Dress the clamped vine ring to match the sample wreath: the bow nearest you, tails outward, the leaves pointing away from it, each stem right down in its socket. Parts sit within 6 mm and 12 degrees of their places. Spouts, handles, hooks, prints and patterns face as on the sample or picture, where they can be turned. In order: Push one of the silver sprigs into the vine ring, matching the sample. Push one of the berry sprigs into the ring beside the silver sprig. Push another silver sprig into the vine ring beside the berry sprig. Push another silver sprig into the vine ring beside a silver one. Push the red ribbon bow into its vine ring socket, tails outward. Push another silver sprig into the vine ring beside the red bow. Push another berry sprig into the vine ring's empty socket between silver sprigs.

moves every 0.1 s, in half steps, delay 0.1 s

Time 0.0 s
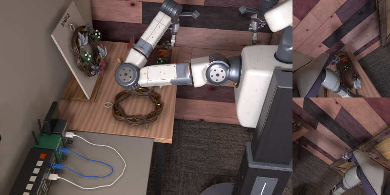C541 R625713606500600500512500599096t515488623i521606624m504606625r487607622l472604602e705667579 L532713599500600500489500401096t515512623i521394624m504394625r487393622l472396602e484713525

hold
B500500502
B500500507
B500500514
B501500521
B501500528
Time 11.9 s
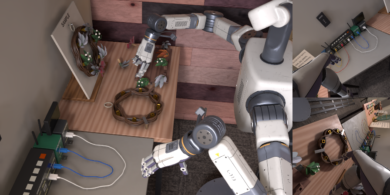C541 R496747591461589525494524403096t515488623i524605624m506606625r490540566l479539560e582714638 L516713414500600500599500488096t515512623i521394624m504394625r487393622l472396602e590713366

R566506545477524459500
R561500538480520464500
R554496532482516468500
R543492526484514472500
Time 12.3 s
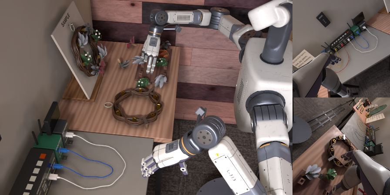C541 R509748599488598515485513402096t515488623i524605624m506606625r490540566l479539560e590711641 L516713414500600500599500488096t515512623i521394624m504394625r487393622l472396602e590713366

R535492520486512479500
R526492515490510484500
R521494512493506489500
R515496507495504491500
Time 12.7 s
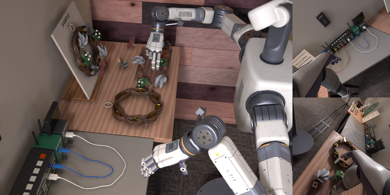C541 R516747603502600506479507403096t515488623i524605624m506606625r490540566l479539560e594709643 L516713414500600500599500488096t515512623i521394624m504394625r487393622l472396602e590713366

hold
R502500501
hold
hold
R500516500500480500500t500502501i500497501m500498500
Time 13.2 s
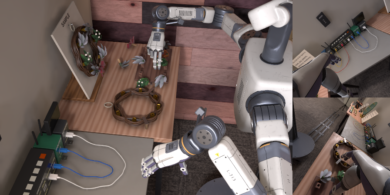C541 R518746603506600505478506403096t515488623i524605624m506606625r490540566l479539560e595709643 L516713414500600500599500488096t515512623i521394624m504394625r487393622l472396602e590713366

R501530498500460497500t500512501i500492501m500488500e467514490
R500544497499444494500t500511501e450522483
R500544497498438493500t500506500i500495500m500495500
R500546497498436493500t500503500i500496500m500497500
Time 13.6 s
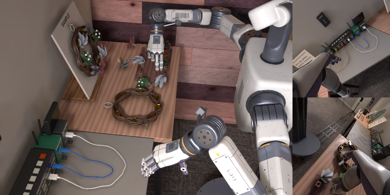C541 R518751603506600506497506400085t515497624i524598626m506597625r490540566l479539560e590711641 L516713414500600500599500488096t515512623i521394624m504394625r487393622l472396602e590713366

R500544497498434493500t500509501i500496501m500495500r500500499l500500499
R500544497499434492500t500502500i500497500m500498500r500501500l501500500
R500542497499436492500t500499500
R501542498499442492500r500500501e455504477
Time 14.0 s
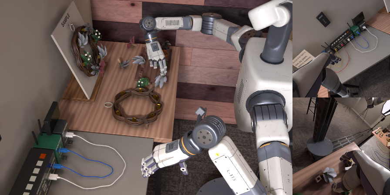C541 R518759603508599507539503408075t515504625i524594626m506592625r490540566l479539559e579717636 L516713414500600500599500488096t515512623i521394624m504394625r487393622l472396602e590713366

R501538498499450494500e460490483
R501524498500468497500e476486491
Re490494497
hold
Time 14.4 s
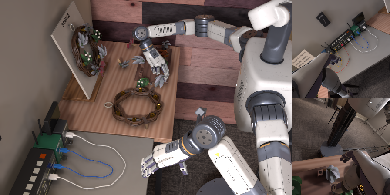C541 R518766602509599509566501425079t515500625i524593625m506594625r490540566l479539560e572717633 L516713414500600500599500488096t515512623i521394624m504394625r487393622l472396602e590713366

hold
R500500500
R502508501t500504500i500495500m500495500
R503522502500502497500
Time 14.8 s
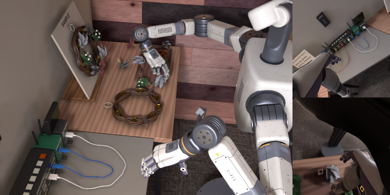C541 R518766602509599509567501426079t515500625i524593625m506594625r490540566l479539560e572716633 L516713414500600500599500488096t515512623i521394624m504394625r487393622l472396602e590713366

R505534504t500504500i500495500m500495500
R503542505t500504500i500495500m500495500
R503540505501500498500t500504500i500495500m500495500
R505538504t500504500i500495500m501495500
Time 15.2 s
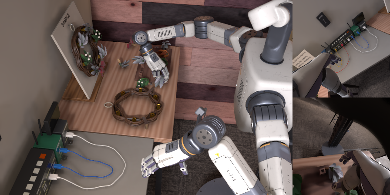C541 R519773603511599509566500425066t515505625i524586625m506587625r490540566l479539560e572718632 L516713414500600500599500488096t515512623i521394624m504394625r487393622l472396602e590713366

R503526502t500504500i500495500m501495500
R502514501t500504500i500495500m500495500
Rt500504500i500495500m500495500
Rt500504500i500495500m500495500
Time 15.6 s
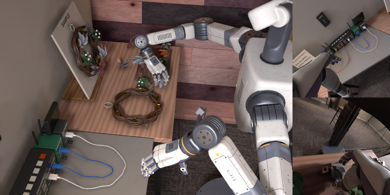C541 R519777603511599509566500425056t515510625i524580625m506581625r490540566l479539560e572720632 L516713414500600500599500488096t515512623i521394624m504394625r487393622l472396602e590713366

Rt500504500i500499500m500495500
Rt500499500m500495500
Rt500503500i500498500m500499500r500500499
Rt500509500i500495500m500497499r500500497l500500498
Rt500514499i499494499m500496498l500500497
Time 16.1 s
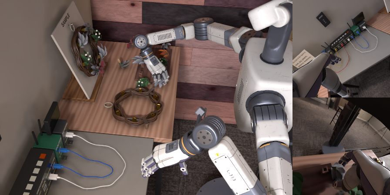C541 R519777603511599509566500425053t515510625i524578626m506577626r490540566l479539560e572720632 L516713414500600500599500488096t515512623i521394624m504394625r487393622l472396602e590713366

Rr500500497
Rt501513499i499493499m500494499r500500497l501500497
R501496498m500494499r500500497
R504480485498502503500r500500497l501501498
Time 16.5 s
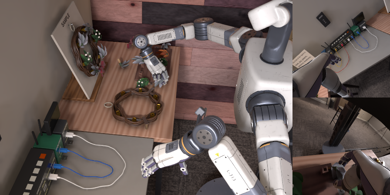C541 R519777603511599509566500425048t515513625i523577625m506576625r490540563l479539556e572720632 L516713414500600500599500488096t515512623i521394624m504394625r487393622l472396602e590713366

R510462467497504508500r500500497l500500498
R523452429489506517500
R535454395485510526500r500501497l500500498e547484527
R537460366480512532500e549486526
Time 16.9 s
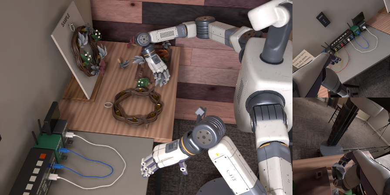C541 R521771598507600507565501424046t515515625i523575625m507575625r491540559l479539554e575719634 L516713414500600500599500488096t515512623i521394624m504394625r487393622l472396602e590713366

R529464357478514534500
R507468353474512533500r499501499l500501499
R480470354474512533500
R451472362474512533500
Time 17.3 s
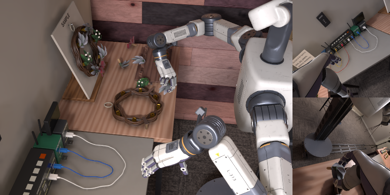C541 R525764572486599495558504419045t515515625i523575625m507575625r490541557l479540552e581718637 L516713414500600500599500488096t515512623i521394624m504394625r487393622l472396602e590713366

R432474370473512535500t500512498i500492499m499493499r500501499l500501499
R425482385474512530500
R429490403476510527500e453532460
R443506427482506519500e462528465
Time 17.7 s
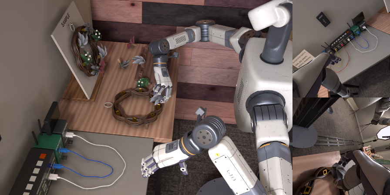C541 R514760547465592481551502414044t515515624i524574625m506574625r490542556l478541551e573724631 L516713414500600500599500488096t515512623i521394624m504394625r487393622l472396602e590713366

R460516451490504513500e473520473
R478516473
hold
hold
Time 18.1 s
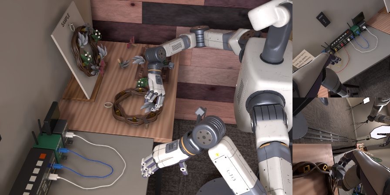C541 R506761536457587475548499413043t515515624i524574625m506573625r490542556l478541551e567728626 L516713414500600500599500488096t515512623i521394624m504394625r487393622l472396602e590713366

hold
R500508500497500500500t501514498i499493499m500494498r500501500
R501514498494502501500t501519497i499491499m500492498
R501520498493502499500m500491498
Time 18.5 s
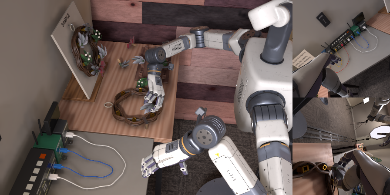C541 R506762536456586475548499413043t515516624i524573625m506573625r490542556l478541551e567728626 L516713414500600500599500488096t515512623i521394624m504394625r487393622l472396602e590713366

R503518500t501520496i499489498m500490498
R504518501
R503518502500502500500
R503518502
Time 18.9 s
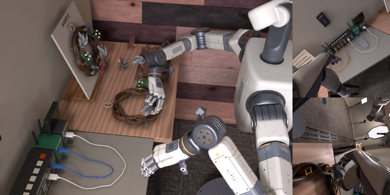C541 R506765536456586473548496412041t514517624i524573626m506573626r490543556l478541551e569730626 L516713414500600500599500488096t515512623i521394624m504394625r487393622l472396602e590713366

R505520504
R505518504501502498500t504518497m500490497
hold
Rt507518497
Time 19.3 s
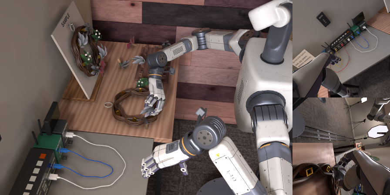C541 R506766536455585473546496411040t511518624i523572625m506573626r490543556l478541551e570731626 L516713413500600500599500488096t515512623i521394624m504394625r487393622l472396602e590713366

hold
hold
R507516508t508527494i499486497m500486495
R509520507501502498500t509532491i499483496m500483494
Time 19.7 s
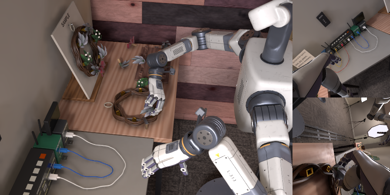C541 R506766536455585473546496411040t512518624i523572625m506573625r490543556l478541551e570731626 L516713413500600500599500488096t515512623i521394624m504394625r487393622l472396602e590713366

R509524507501504498500t509534490i498482495m500482493
R509528507m500482494
R508526509t506533491
hold
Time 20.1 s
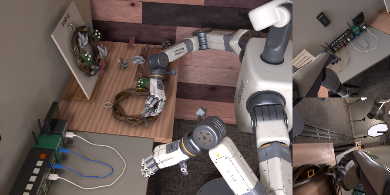C541 R507767536454585474544496410037t510519624i522571625m506572625r490543556l478541551e572731627 L516713413500600500599500488096t515512623i521394624m504394625r487393622l472396602e590713366

hold
hold
R507524511502502497500t510535489i499482495m499481493
R508528512t510537488i499481495m499480493
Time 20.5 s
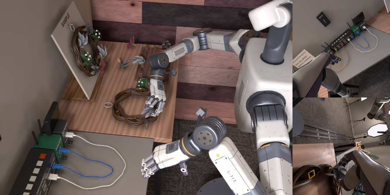C541 R507768536454585473544496410036t508520623i522571625m506572625r490543556l478541551e572732627 L516713413500600500599500488096t515512623i521394624m504394625r487393622l472396602e590713366

R508532512
R506532512t511537488
R506530512
hold
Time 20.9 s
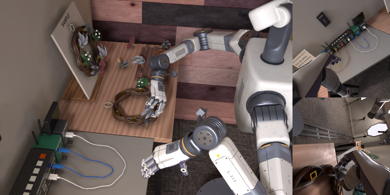C541 R507770536454584474543496410036t505521623i522570625m505573625r490543556l478541551e573732627 L516713413500600500599500488096t515512623i521394624m504394625r487393622l472396602e590713366

R506522512
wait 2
R504526511
R504532511
R504538511
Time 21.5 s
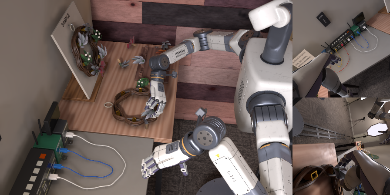C541 R507770536454585474543496410036t505521623i522570625m505573625r490543556l478541551e573732627 L516713413500600500599500488096t515512623i521394624m504394625r487393622l472396602e590713366

R506538512
R506534512
hold
hold
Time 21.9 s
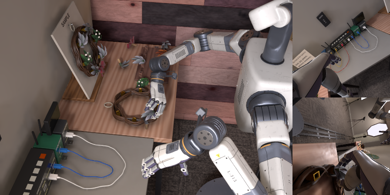C541 R507772536453584473543496410036t504521623i522570625m505573625r490543556l478541551e573733627 L516713413500600500599500488096t515512623i521394624m504394625r487393622l472396602e590713366

R502512507t510528492i500485496m501484495
R499498502t504510499i500495499m500494499
R500496500504500495500t500499500i500501500m500501500
Rt499497500i499503500m499503500
R502498501t499496499i499504500m499504500
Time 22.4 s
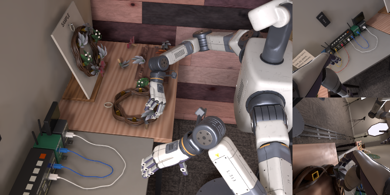C541 R507771536455585474543496410039t505519623i523572625m505574626r490543556l478541551e572733626 L516713414500600500599500488096t515512623i521394624m504394625r487393622l472396602e590713366

Rt505485500i500517500m500516499r500499502l500500503
Rt509477500i501523499m501522499r500498506l500499503
Rt509484501i501516500m502514500r500499504l501498506
Rt505494501i501506500r500499503l500499504
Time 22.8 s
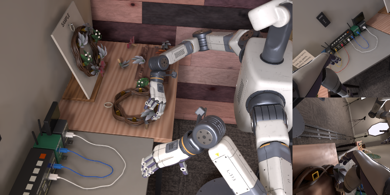C541 R508771536455586475543496410069t509505624i522588626m505590625r490542558l478541553e572733626 L516713414500600500599500488096t515512623i521394624m504394625r487393622l472396602e590713366

Rt502502500m501498500r500500502l500500503
R499488502t501503500l500500502
R499466502r500500502
R493448525503502492500r500500502
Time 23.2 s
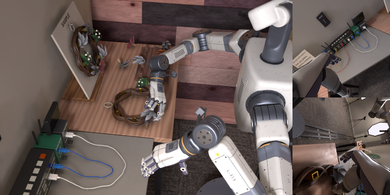C541 R508771536455586475543496410079t514500624i523594625m506594625r490541562l478540557e572733626 L516713414500600500599500488096t515512623i521394624m504394625r487393622l472396602e590713366

R486442563508502481500r500500502l500500501e492456517
R477454604514504470500r500500502e494448521
R472472629516504467500
R470490637517504465500r500499501
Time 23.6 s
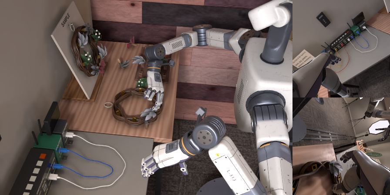C541 R506761546463591479542496409079t514500624i523594625m506593625r490541565l478540559e571726629 L516713413500600500599500488096t515512623i521394624m504394625r487393622l472396602e590713366

R470500637517504465500l501499501
R469508636519506464500
R470514637519506464500
R472518629517504465500e462478483
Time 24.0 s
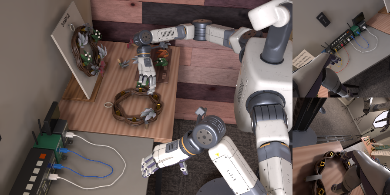C541 R501760572484598490538497408079t514500624i523594625m507593625r490540566l479539560e569720630 L516713414500600500599500488096t515512623i521394624m504394625r487393622l472396602e590713366

R475520615516504470500
R479524591513502477500
R486528563511502486500
R493526538506500492500
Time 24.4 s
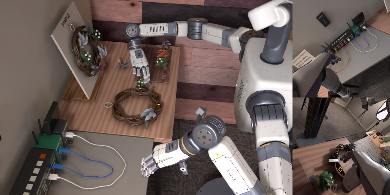C541 R497763594504600499535498406079t514500624i523594625m506593625r490540566l479539560e562717627 L516713414500600500599500488096t515512623i521394624m504394625r487393622l472396602e590713366

R496516518
hold
hold
hold
